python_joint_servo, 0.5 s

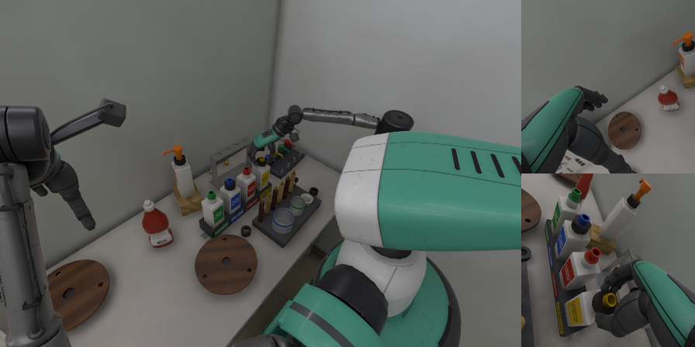R joints 118 65 -107 102 107 -53 -15, 542 -216 186, -1 0 -100, 67 74 0, 33, tips 14 22 124, 24 69 125, 7 70 125, -10 40 63, -21 39 57. L joints 107 59 -40 91 75 -114 23, 481 352 472, 0 -1 -100, -100 0 0, 96, tips 15 12 123, 21 -106 124, 4 -106 125, -13 -107 122, -28 -104 102. Torso joints 212. Base. Camera 97 348 800, 45 -57 -69, -74 -67 7
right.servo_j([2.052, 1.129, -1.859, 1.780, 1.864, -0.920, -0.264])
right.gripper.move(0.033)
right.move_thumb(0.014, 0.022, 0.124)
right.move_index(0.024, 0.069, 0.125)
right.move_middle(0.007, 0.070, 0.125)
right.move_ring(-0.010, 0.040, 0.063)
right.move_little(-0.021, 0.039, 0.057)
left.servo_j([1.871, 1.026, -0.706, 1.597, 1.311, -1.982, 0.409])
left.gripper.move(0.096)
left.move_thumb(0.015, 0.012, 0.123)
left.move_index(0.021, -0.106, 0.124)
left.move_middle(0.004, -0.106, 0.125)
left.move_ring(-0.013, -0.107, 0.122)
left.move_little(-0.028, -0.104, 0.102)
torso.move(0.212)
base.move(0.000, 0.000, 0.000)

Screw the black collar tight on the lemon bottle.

right.servo_j([2.161, 1.044, -1.953, 2.016, 1.174, -1.182, 1.188])
right.gripper.move(0.017)
right.move_thumb(0.017, 0.037, 0.121)
right.move_index(0.022, 0.061, 0.123)
right.move_middle(0.006, 0.062, 0.123)
right.move_ring(-0.010, 0.041, 0.057)
right.move_little(-0.021, 0.040, 0.053)
